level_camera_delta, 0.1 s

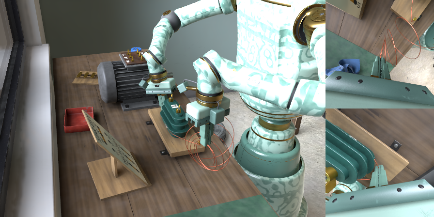R 12 666 1163, 19 97 -16, -87 24 44, 0. L 119 533 764, 0 100 0, 82 0 57, 1. Base. Camera 716, 0 49 87, 100 0 0

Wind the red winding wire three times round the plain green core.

R499499505501500500513 L500499501500500500499 B500500500
